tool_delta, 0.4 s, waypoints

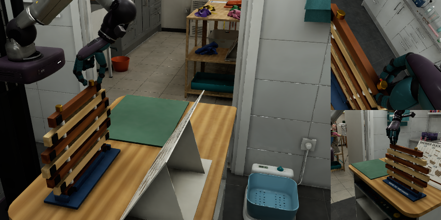R -232 390 1018, 0 100 0, -97 0 -25, 29, tips 15 26 124, 24 71 125, 6 69 125, -10 41 61, -22 39 55. Base. Camera 689, 0 44 90, 100 0 0

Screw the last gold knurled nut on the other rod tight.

R500501488501501456499t500499500i500498500m500499500r500500503l501499504 B500500500
